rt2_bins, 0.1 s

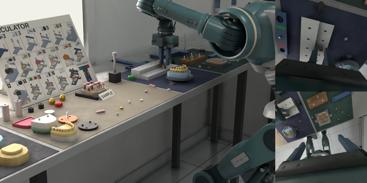R 325 -136 291, 0 0 -100, 0 -100 0, 110. L 476 84 44, 0 1 -100, -99 -13 0, 21. Base. Camera -822 1534 553, 67 -67 -31, -70 -71 0

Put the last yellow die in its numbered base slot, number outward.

0 128 128 128 128 128 128 0 128 128 125 128 128 128 206 128 128 128
